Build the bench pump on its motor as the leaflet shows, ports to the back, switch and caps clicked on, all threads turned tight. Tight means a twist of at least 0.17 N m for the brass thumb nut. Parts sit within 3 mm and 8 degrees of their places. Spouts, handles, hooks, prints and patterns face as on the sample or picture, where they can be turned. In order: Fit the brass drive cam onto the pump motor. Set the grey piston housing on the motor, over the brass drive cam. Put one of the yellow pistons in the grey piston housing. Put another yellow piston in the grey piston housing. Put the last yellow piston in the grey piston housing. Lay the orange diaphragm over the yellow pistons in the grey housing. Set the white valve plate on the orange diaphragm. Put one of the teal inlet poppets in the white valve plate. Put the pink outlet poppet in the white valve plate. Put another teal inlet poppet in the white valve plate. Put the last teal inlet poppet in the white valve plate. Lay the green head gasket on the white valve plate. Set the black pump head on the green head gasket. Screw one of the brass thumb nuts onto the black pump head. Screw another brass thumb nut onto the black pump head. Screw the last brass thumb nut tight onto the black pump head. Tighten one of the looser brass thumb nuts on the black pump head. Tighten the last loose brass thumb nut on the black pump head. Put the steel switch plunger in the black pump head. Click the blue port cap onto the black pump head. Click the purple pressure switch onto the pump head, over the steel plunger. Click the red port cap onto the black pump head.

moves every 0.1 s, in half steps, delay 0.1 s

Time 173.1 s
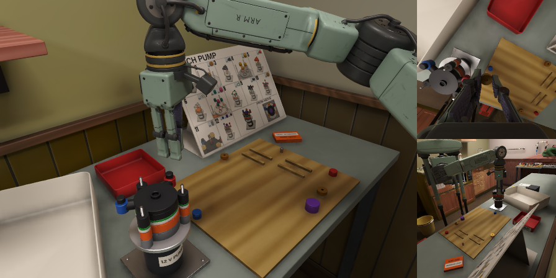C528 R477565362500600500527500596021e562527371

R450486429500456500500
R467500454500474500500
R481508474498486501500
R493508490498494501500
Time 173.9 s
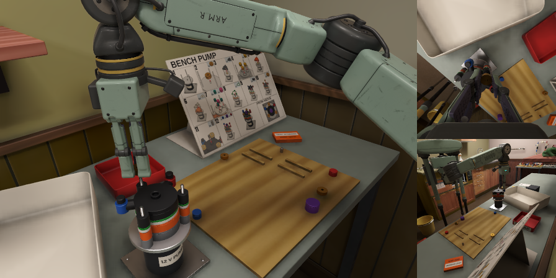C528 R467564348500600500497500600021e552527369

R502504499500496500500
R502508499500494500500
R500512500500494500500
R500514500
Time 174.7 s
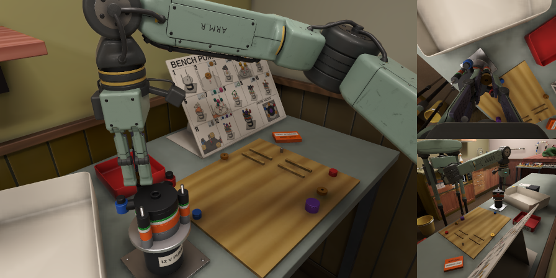C528 R468568348500600500494500600021e553529370

R500508500
hold
hold
R500506500500524500500
R499506498500552500500
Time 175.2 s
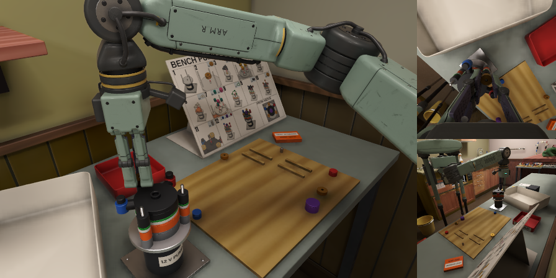C528 R468569348500600500495500600021e553529370

R499504498500586500500
R499504498500610500500
R499504498500624500500
R499504498500624500500
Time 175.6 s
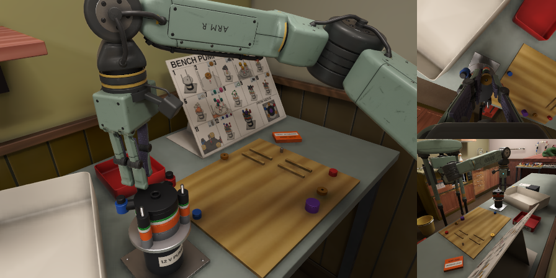C528 R468569348500600500555500583021e554525369

R499504498500626500500
R499504498500624500500
R499502498500626500500
R499502498500626500500e502488495
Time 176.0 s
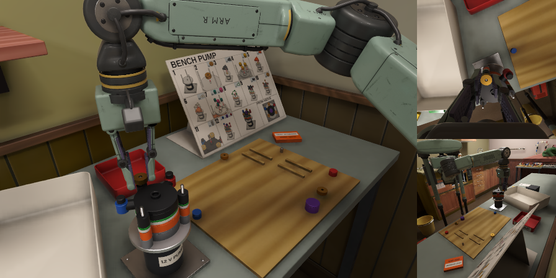C528 R468569348500600500599500510021e556518367

R499502498500624500500
R499502498500626500500e498504501
R499502498500626500500e498502501
R499502498500624500500e495512504
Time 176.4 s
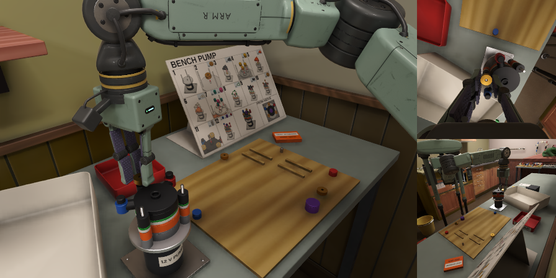C528 R468569348500600500571500430021e556518366

R499502498500626500500
R499502498500626500500e499508503
R499502498500628500500
R497502499500624500500e499506503
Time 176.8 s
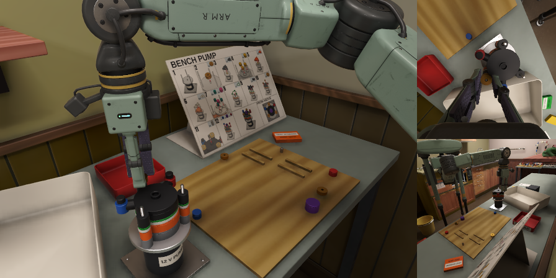C528 R468569348500600500491500400021e555518366

R497502499500626500500e499506503
R497502499500624500500e500502500
R499502498500624500500e500502500
R500502500500626500500
